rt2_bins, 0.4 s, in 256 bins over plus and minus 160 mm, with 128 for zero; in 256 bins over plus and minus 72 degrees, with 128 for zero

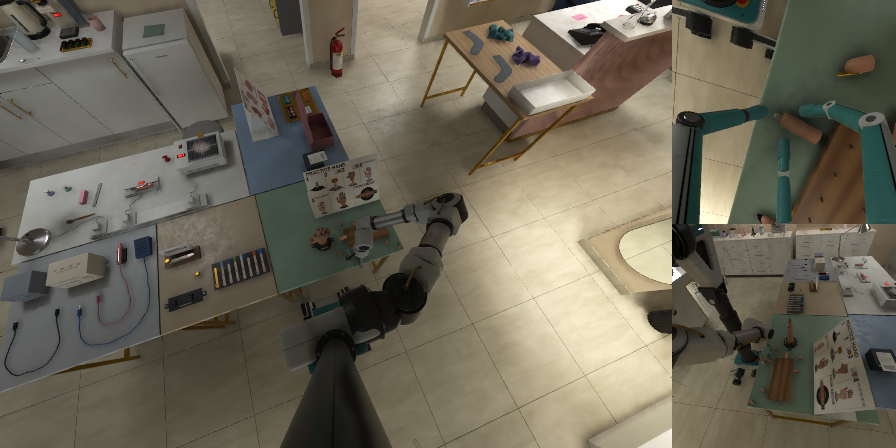R 292 -250 21, -1 0 -100, 97 -22 -1, 42, tips 0 -27 199, 24 14 199, -24 14 199. Base. Camera 31 -30 1236, 38 -13 -92, -34 -94 0

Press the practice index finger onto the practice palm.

0 128 128 127 128 128 128 203 128 128 128 123 126 129 133 125 129 128 128 128
